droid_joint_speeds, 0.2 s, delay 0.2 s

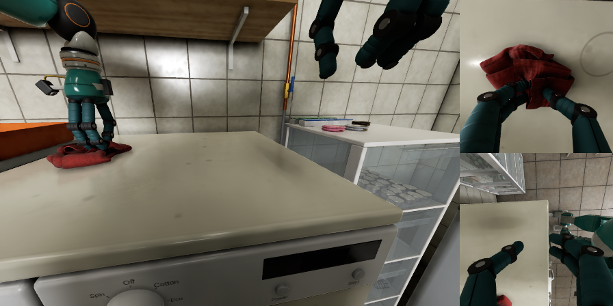R joints 122 78 -64 132 118 -95 -95, 346 -169 165, 0 0 -100, -100 1 0, 40, tips 0 -29 146, 12 28 146, -12 28 146. L joints 121 62 -98 81 -70 78 42, 579 215 34, -5 -2 -100, 100 0 -5, 21, tips 0 19 145, 12 -19 147, -12 -19 146. Torso joints 398. Base. Head -10 18. Camera 190 -16 119, 94 -16 -31, -17 -99 0

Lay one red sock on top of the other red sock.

[0.00, 0.00, 0.00, 0.00, 0.00, 0.00, 0.00, 0.69, 0.000, 0.000, 0.000, 0.000, 0.000, 0.000, 0.000, 0.000, 0.000, -0.01, -0.03, 0.01, -0.07, 0.01, 0.01, -0.04, 0.94, 0.000, -0.015, 0.000, 0.000, 0.013, 0.000, 0.000, 0.019, 0.000, 0.000, 0.000, 0.000, 0.00, 0.00, 0.00]
